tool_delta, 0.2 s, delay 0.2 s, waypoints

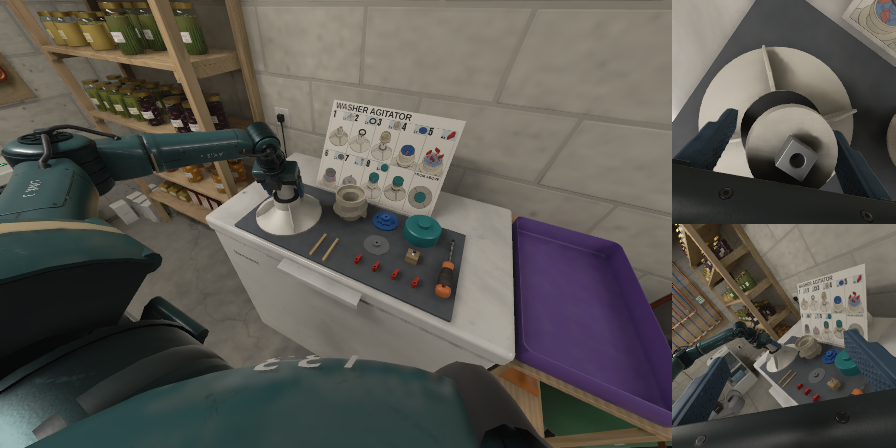R 373 133 140, -52 7 85, 81 35 47, 110. L -151 410 563, 4 92 38, 99 0 -11, 86. Camera 1356, 0 70 72, 100 0 0

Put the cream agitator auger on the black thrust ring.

R500500500500500499500 L506500486500500499500
